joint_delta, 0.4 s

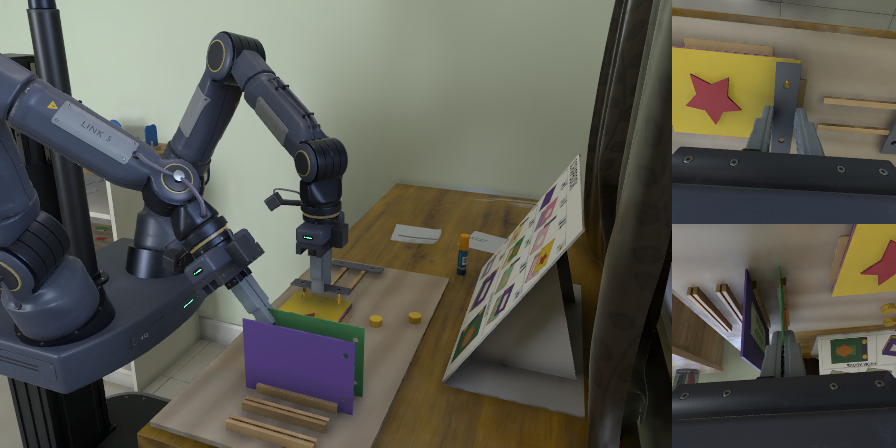R joints -7 11 4 120 -68 25 62, 499 -193 105, 64 0 -77, 1 100 0, 1. L joints -32 42 -9 84 -14 63 32, 491 29 54, 1 0 -100, 0 100 0, 23. Torso joints 337. Base. Camera 838 -817 510, -33 88 -35, 93 36 1

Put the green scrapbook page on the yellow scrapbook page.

R499500500500499501501499 L508508502499502495491477
